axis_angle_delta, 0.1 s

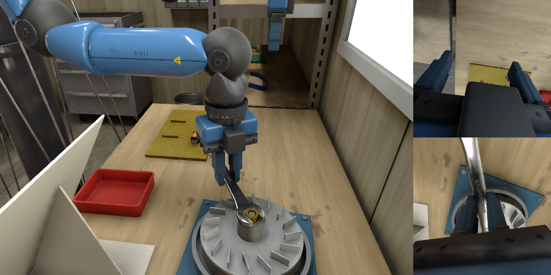R 527 -285 103, 2 2 -100, 90 44 3, 19. L 616 166 254, 0 0 -100, 0 -100 0, 94. Base. Camera 561 -695 424, -15 85 -50, 99 16 -2

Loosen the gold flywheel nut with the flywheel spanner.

right position: -1.4 -1.3 0.1; rotation: -0.05 0.01 1.00 10.5; gripper: 0.0
left position: 0.0 -0.1 0.0; rotation: 0.87 -0.49 -0.01 0.1
base: 0.0 0.0 0.0
